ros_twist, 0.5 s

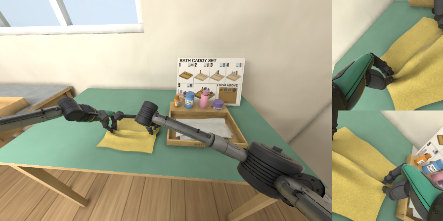R 543 113 27, -1 1 -100, 100 3 -1, 6, tips 17 40 123, 24 55 125, 6 67 123, -10 41 58, -21 41 52. L 551 318 27, 0 0 -100, -99 14 0, 1, tips 16 -36 125, 25 -52 126, 7 -53 126, -10 -41 58, -21 -40 52. Base. Head 5 25. Camera 188 8 431, 79 8 -61, 9 -100 -2

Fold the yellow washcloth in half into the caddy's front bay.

right_twist: {linear: {x: 0.000, y: 0.000, z: 0.149}, angular: {x: 0.00, y: 0.00, z: 0.00}}
right_gripper: {position: 0.000}
right_thumb: {thumb_x: -0.002, thumb_y: -0.003, thumb_z: 0.002}
right_index: {index_x: 0.000, index_y: 0.000, index_z: 0.000}
right_middle: {middle_x: 0.000, middle_y: 0.000, middle_z: 0.000}
right_ring: {ring_x: -0.002, ring_y: 0.003, ring_z: -0.004}
right_little: {little_x: -0.001, little_y: 0.002, little_z: -0.002}
left_twist: {linear: {x: 0.000, y: 0.002, z: 0.150}, angular: {x: 0.00, y: 0.00, z: 0.00}}
left_gripper: {position: 0.000}
left_thumb: {thumb_x: 0.000, thumb_y: 0.004, thumb_z: 0.003}
left_index: {index_x: 0.000, index_y: -0.003, index_z: 0.001}
left_middle: {middle_x: 0.000, middle_y: -0.002, middle_z: 0.002}
left_ring: {ring_x: -0.001, ring_y: -0.003, ring_z: -0.003}
left_little: {little_x: 0.000, little_y: 0.000, little_z: 0.000}
cmd_vel: {linear: {x: 0.000, y: 0.000}, angular: {z: 0.000}}
head: {pan: 0.00, tilt: 0.00}
